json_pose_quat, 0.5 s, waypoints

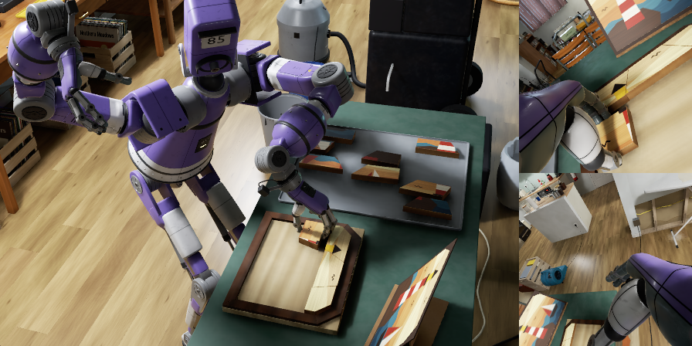R 326 -423 503, 62 53 -57, 40 -85 -35, 96, tips 15 -12 123, 21 106 124, 4 106 125, -13 107 122. L 531 -50 41, 1 1 -100, -89 -46 -1, 49, tips 15 -14 124, 24 -78 125, 6 -78 125, -10 -43 56. Base. Camera 1373 -984 1151, -60 54 -59, 69 72 -4
{"right": {"position": [0.326, -0.423, 0.503], "rotation": [0.251, -0.879, -0.117, -0.388], "gripper": 0.096, "thumb": [0.015, -0.012, 0.123], "index": [0.021, 0.106, 0.124], "middle": [0.004, 0.106, 0.125], "ring": [-0.013, 0.107, 0.122]}, "left": {"position": [0.531, -0.050, 0.041], "rotation": [0.006, -0.855, 0.519, -0.003], "gripper": 0.049, "thumb": [0.015, -0.014, 0.124], "index": [0.024, -0.078, 0.125], "middle": [0.006, -0.078, 0.125], "ring": [-0.010, -0.043, 0.056]}, "base": [0.000, 0.000, 0.000]}

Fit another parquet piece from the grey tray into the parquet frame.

{"left": {"position": [0.530, -0.050, 0.040], "gripper": 0.060, "thumb": [0.015, -0.009, 0.125], "index": [0.024, -0.084, 0.125], "middle": [0.006, -0.085, 0.125], "ring": [-0.010, -0.043, 0.055]}}
